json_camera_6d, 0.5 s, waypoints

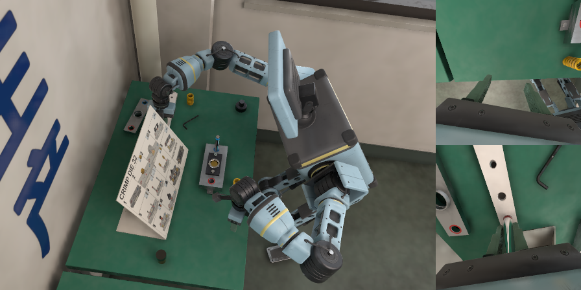R -244 -84 1704, -8 70 71, 99 14 -2, 20. L 71 267 1399, -5 59 80, 39 -73 56, 70. Base. Camera 2260, 6 -58 -81
{"right": {"position": [-0.244, -0.084, 1.704], "rotation": [0.114, -0.704, 0.701, 0.990, 0.136, -0.024], "gripper": 0.020}, "left": {"position": [0.071, 0.267, 1.399], "rotation": [-0.919, -0.344, 0.191, 0.389, -0.729, 0.563], "gripper": 0.070}, "base": [0.000, 0.000, 0.000]}

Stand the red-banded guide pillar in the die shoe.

{"right": {"position": [-0.179, -0.087, 1.665], "rotation": [0.025, -0.713, 0.701, 0.997, 0.065, 0.031], "gripper": 0.000}, "left": {"position": [0.071, 0.267, 1.399], "rotation": [-0.919, -0.344, 0.190, 0.389, -0.729, 0.563], "gripper": 0.070}, "base": [0.000, 0.000, 0.000]}
